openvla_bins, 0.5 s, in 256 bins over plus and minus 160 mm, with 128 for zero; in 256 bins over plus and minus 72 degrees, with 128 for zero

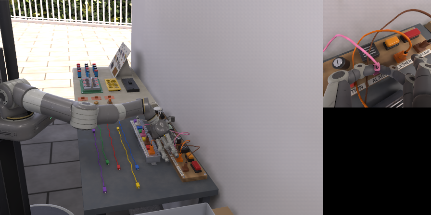R 68 212 1572, 59 78 21, -20 39 -90, 7, tips 0 -17 156, 30 99 174, 0 14 159, -30 99 174. Base. Camera 863, 6 -92 -39

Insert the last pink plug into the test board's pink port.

129 139 133 128 128 128 0 128 128 128 128 128 128 128 128 128 128 127 128 128 128 128
